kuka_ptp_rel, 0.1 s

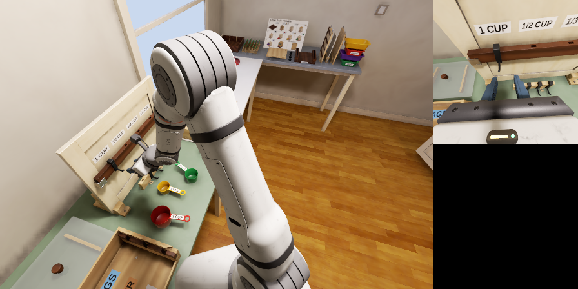R joints -27 28 127 130 32 24, 516 330 249, 41 66 -63, 85 -53 0, 36. Torso joints 606. Base. Camera 0 130 838, 67 -17 -72, -24 -97 0

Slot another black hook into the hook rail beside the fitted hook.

PTP_REL {A1 1.81, A2 3.53, A3 -1.83, A4 -0.30, A5 1.90, A6 -1.60}
